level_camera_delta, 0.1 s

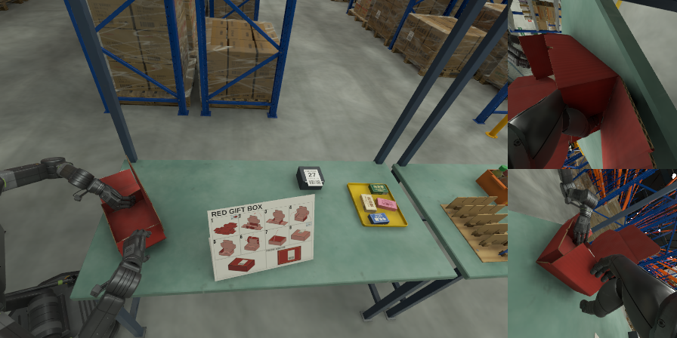R -322 889 433, 19 87 46, -49 -33 81, 58, tips 15 13 125, 21 85 125, 5 86 126, -13 82 122, -28 84 110. L -485 989 705, 56 66 50, -55 -15 82, 0, tips 15 -41 123, 21 -54 126, 3 -51 123, -12 -49 120, -27 -50 108. Base. Camera 1014, 7 71 70, 100 -9 0

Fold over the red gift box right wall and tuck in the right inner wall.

R471506542494500485516t500490500i501512499m500506500r500509500l500505500 L500512502500500502500t506463478i498527487m501507497r500502499l500500500 B500500500
